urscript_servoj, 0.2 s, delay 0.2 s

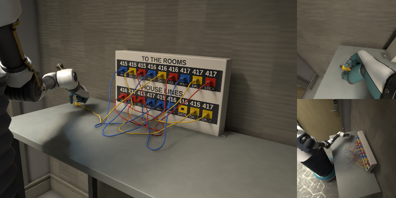R joints 29 -7 59 -17 -38 64, 664 -164 879, 41 43 -81, 73 -68 1, 9, tips 15 29 124, 15 63 125, 6 43 74, -10 41 66, -22 39 59. Torso joints 438. Base. Camera -527 -507 1219, 97 -2 -26, -2 -100 3
servoj([0.5059, -0.1152, 1.0260, -0.2889, -0.6719, 1.1161])
rq_move(231)
set_thumb([0.015, 0.029, 0.124])
set_index([0.015, 0.063, 0.125])
set_middle([0.006, 0.043, 0.074])
set_ring([-0.010, 0.041, 0.066])
set_little([-0.022, 0.039, 0.059])
set_torso([0.438])
set_base([0.000, 0.000, 0.0000])

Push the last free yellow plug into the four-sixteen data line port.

servoj([0.5503, -0.0907, 0.9495, -0.2639, -0.6428, 1.1145])
rq_move(224)
set_index([0.014, 0.067, 0.126])
set_ring([-0.010, 0.041, 0.065])
set_little([-0.021, 0.039, 0.059])
set_base([0.000, 0.000, 0.0001])
